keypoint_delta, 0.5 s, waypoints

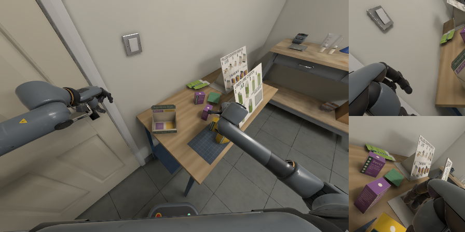R 269 497 442, 7 98 18, 37 -19 91, 69, tips 17 4 124, 27 89 125, 6 90 124, -16 90 121. L -313 364 390, 6 97 24, -19 25 -95, 24, tips 17 -19 124, 26 -74 125, 6 -44 75, -13 -41 67. Base. Camera 637, 0 75 66, 100 0 0

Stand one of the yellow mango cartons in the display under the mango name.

R496539503502498506499501493t500504500i500496500m500496500r500494500 L500500500501499504499501496t500500500i499500500m500500500r500500500 B500500500
